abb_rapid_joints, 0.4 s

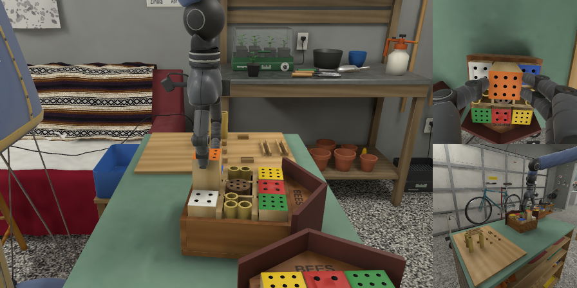R joints 125 43 -124 114 -72 19 73, 705 -278 1022, 0 0 -100, 12 99 0, 55, tips 0 -38 176, 15 39 178, -15 39 178. Torso joints 662. Base. Camera 719 -958 1319, 1 92 -38, 100 -1 0
MoveAbsJ [124.6,43.4,-124.4,113.6,-71.8,18.5,72.9], vmax, fine, tool0;
g_MoveTo 54.6;
Set_thumb [0.0,-38.5,176.2];
Set_index [15.2,38.5,177.9];
Set_middle [-15.2,38.6,178.1];
Set_torso [661.8];
Set_base [0.0,0.0,0.0];

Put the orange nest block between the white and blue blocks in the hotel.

MoveAbsJ [121.4,43.6,-124.6,113.9,-70.2,15.3,73.3], vmax, fine, tool0;
g_MoveTo 39.3;
Set_thumb [0.0,-18.4,171.1];
Set_index [15.2,21.5,174.0];
Set_middle [-15.2,21.6,174.1];
